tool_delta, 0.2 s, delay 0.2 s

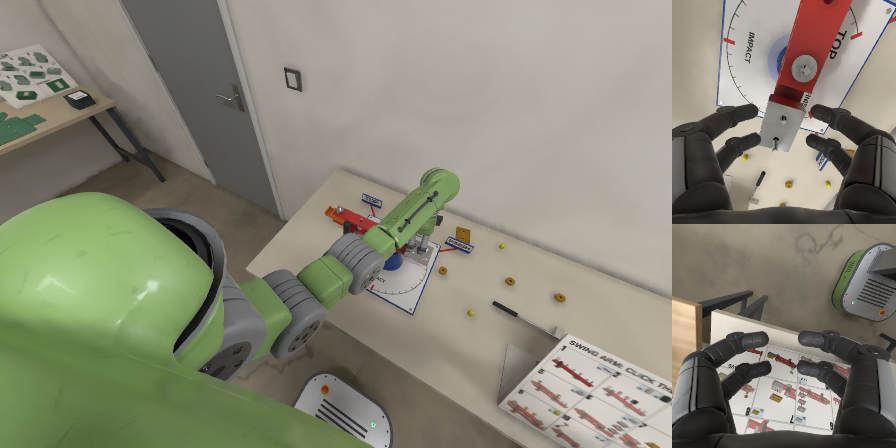R 649 673 -234, -1 100 1, -98 -1 21, 28, tips 18 -22 130, 18 22 130, -18 22 130, -18 -22 130. L 258 683 456, 0 100 1, 25 -1 97, 54, tips 19 35 138, 18 -35 137, -18 -34 137, -18 34 137. Base. Camera 867, 0 79 61, 100 0 0

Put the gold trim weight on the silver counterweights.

R500499500501500500501t500500500i500501500m500500500r500500500 L554513488500500440502t499501499i500499499m500498500r500502500 B500500500
